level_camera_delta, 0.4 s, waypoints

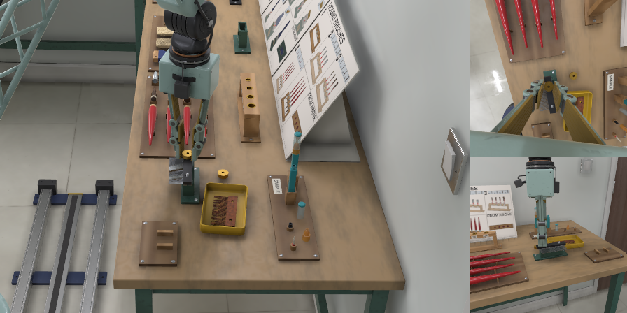R -60 1048 1533, 0 100 -1, 97 0 -25, 25. Base. Camera 1136, 3 57 82, 100 -5 0

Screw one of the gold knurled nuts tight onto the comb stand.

R501500501501512500489 B500500499
